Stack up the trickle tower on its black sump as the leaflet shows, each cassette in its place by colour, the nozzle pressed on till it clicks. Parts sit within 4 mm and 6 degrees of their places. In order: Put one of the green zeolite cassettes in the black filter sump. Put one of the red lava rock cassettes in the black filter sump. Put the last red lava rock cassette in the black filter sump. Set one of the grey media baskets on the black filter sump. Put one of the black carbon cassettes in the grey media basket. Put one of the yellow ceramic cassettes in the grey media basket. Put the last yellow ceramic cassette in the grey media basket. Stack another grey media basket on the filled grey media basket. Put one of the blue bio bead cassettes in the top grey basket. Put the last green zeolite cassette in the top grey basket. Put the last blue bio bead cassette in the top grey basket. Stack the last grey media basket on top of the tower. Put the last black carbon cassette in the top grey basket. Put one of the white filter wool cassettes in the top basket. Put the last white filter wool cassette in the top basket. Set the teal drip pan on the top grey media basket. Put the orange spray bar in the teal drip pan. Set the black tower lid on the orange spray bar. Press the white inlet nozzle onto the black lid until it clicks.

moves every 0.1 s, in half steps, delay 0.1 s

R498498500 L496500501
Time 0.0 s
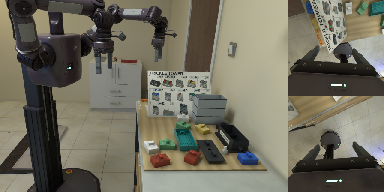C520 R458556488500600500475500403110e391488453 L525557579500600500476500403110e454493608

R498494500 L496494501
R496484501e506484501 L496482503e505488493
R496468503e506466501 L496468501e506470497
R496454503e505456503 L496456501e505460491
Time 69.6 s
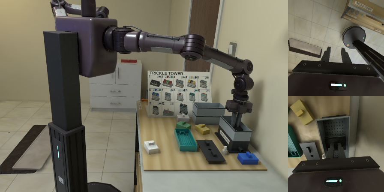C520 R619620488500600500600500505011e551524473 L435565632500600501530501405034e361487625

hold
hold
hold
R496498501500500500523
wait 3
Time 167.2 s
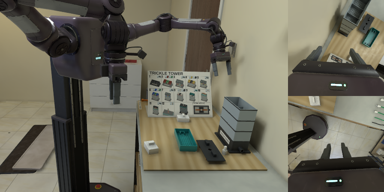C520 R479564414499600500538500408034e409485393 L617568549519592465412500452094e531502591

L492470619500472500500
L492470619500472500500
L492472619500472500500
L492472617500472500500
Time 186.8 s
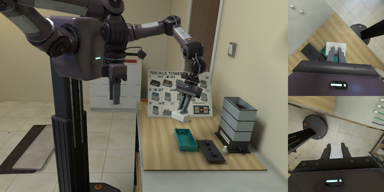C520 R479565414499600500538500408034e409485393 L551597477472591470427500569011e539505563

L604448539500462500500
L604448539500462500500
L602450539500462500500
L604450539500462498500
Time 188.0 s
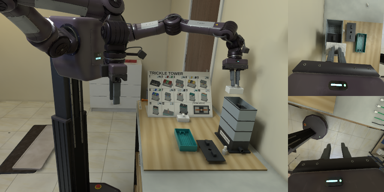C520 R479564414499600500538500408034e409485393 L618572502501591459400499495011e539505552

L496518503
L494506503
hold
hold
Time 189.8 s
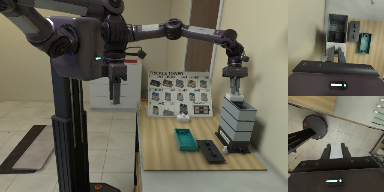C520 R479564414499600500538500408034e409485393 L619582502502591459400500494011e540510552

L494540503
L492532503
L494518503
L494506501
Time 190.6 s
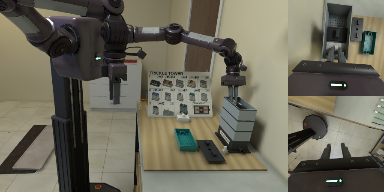C520 R479564414499600500538500408034e409485393 L619592502502591459400500494011e541516552

hold
hold
hold
hold
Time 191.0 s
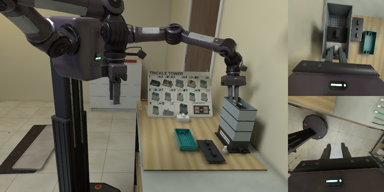C520 R479565414499600500538500408034e409485393 L619593502502591459400500494023e541516552

hold
L494486501
L494464501
L487450504
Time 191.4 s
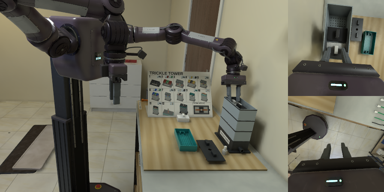C520 R479564414499600500538500408034e409485393 L619591502502591459400500494034e541515552

L471448509502500500500
L446454519508498501500
L418458530513498502500
L397462536516500501500
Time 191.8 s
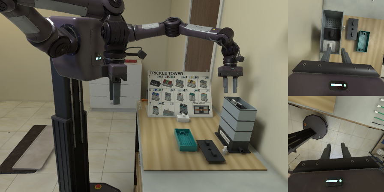C520 R479565414499600500538500408034e408485393 L611580504503593463400500493034e540507561

L389466539518502501500
L387470538517502503500e475474565
L386474536517500503500e473476555
L385474538519500503500e471474545
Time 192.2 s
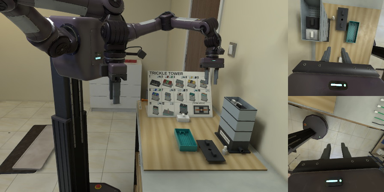C520 R479564415499600500538500408034e409485393 L587573512502597475400501493034e534500582

L385472540519500503500e470466536
L385472540519500503500e466456528
L383472540519500503500e463454523
L389476537519500505500e467460518
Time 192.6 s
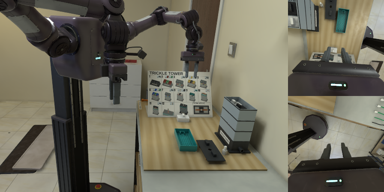C520 R479564414499600500538500408034e409485393 L562567521502599488400501493034e526493593

L399482536517500505500e471464511
L418492528513500504500e475470508
L445506520509500503500
L469510511
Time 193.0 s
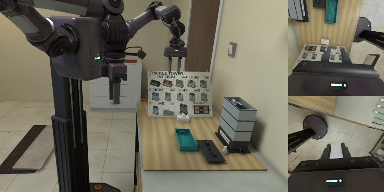C520 R479564414499600500538500408034e409485393 L542564527501600499400501494034e518486598

L487504504
hold
hold
hold
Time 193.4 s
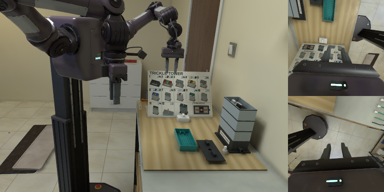C520 R479565414499600500538500408034e409485393 L540565528500600500400500494034e518486599

hold
hold
L500500500
hold
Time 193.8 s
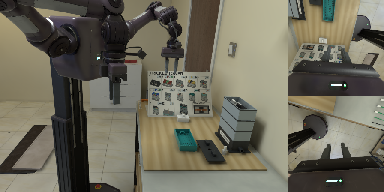C520 R479564414499600500538500408034e409485393 L540565528500600500400500494034e518486599

hold
L498498502
hold
hold
B500499505
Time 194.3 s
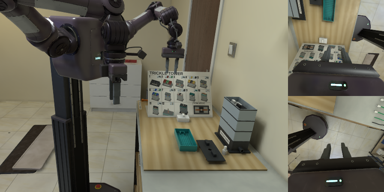C520 R479564414499600500538500408034e409485393 L540565528500600500400500494034e518486599

B500498513
B500496521
B500494530
B500492538
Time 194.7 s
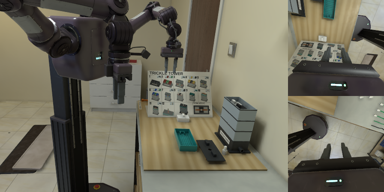C520 R483564416499600500543500410034e413485392 L539565533500600500401500489034e514486601

B500491546
B500490553
B500489559
B500487565
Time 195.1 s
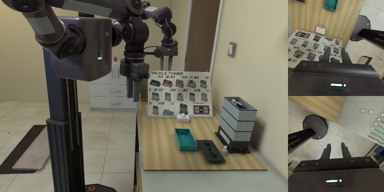C520 R496564422499600500556500417034e429485388 L533565546500600500403500474034e500486609

B500486570
B500486573
B500486576
B500485579
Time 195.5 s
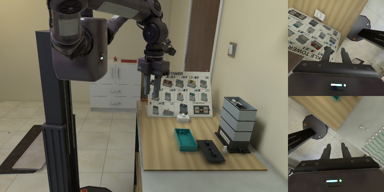C520 R512564434499600499573500431034e453485386 L521565563500600500412500453034e476486618

B500484579
B501484579
B501485578
B500486576
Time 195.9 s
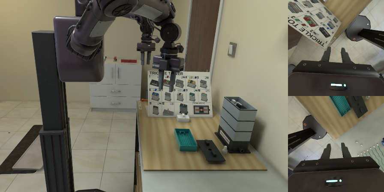C520 R527564452500600499587500451034e482485391 L504565579500600500426500433034e447486621

B500486573
B500487569
B500488564
B500489557
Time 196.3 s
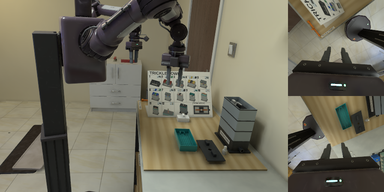C520 R536564471500600499596500472034e506485402 L485565590500600500443500418034e419486617

B500489552
B500491545
B500493537
B500495528
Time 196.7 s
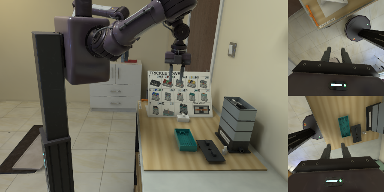C520 R540564485500600499599500487034e522485412 L471565594500600500456500410034e401486611

B500496520
B500498511
hold
hold
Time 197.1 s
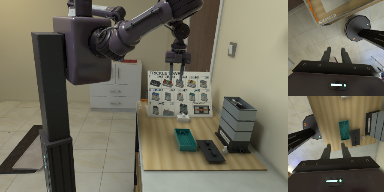C520 R540564490500600499600500492034e527485418 L467565596500600500461500408034e394486608

R507518517504500499500
R517538540508498499500
R526556558512498500500
R533568572516496499500
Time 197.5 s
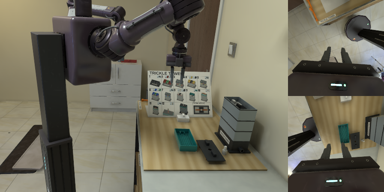C520 R543570495500600503600500493034e530486420 L467565595500600500460500408034e394486608

R538576579518496499500e546554543
R538578581520496497500e549576540
R538580579520498499500e540566546
R536578581520498499500
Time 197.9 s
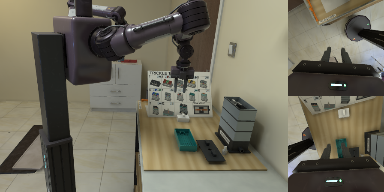C520 R552588513500599516600500496034e539496430 L467565596500600500460500408034e394486608

R536578581520496497500
R536578581520496497500
R538578583520496499500
R538576579518496499500
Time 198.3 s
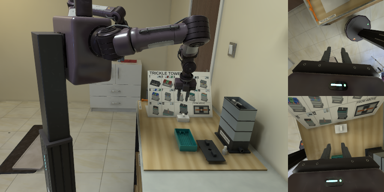C520 R560606532500596529600500498034e545507442 L467565595500600500460500408034e394486608

R532570566516498499500e508550558
R523560551514498500500e504542546
R514544532510498498500
R507530515
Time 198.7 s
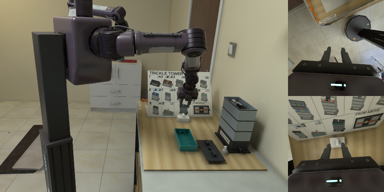C520 R567621546499592539600501501034e547518455 L467565596500600500460500408034e394486608

R501514504
hold
R500498498502500500500
hold
